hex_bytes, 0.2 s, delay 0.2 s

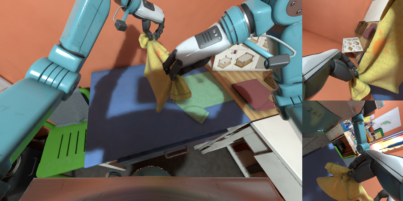R 71 212 240, -21 93 30, -95 -13 -27, 0, tips 15 42 122, 23 55 125, 4 56 125. L 9 213 463, 3 92 39, -96 13 -24, 0, tips 16 -41 123, 20 -56 126, 3 -53 124. Base. Head 0 55. Camera 1315, 0 82 57, 100 0 0

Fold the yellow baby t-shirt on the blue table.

800800800800800800FFF800800800800800800800800800800800800800800800FFF800800800800800800800800800800800800800800
